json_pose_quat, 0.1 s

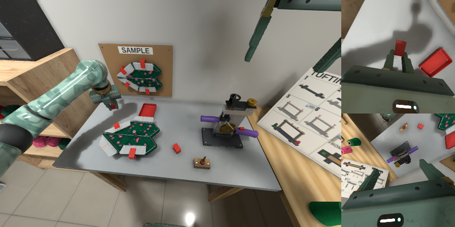R 462 -191 385, 0 0 -100, 32 95 0, 110. L 598 333 79, 17 10 -98, 47 -88 -1, 21. Base. Head 5 47. Camera 208 8 476, 68 7 -73, 10 -100 0
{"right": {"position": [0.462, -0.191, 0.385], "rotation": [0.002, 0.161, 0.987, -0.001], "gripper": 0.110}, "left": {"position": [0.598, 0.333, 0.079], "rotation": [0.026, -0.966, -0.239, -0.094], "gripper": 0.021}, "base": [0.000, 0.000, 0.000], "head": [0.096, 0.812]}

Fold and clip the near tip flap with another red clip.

{"left": {"position": [0.552, 0.323, 0.101], "rotation": [0.013, -0.992, -0.106, -0.070], "gripper": 0.000}}
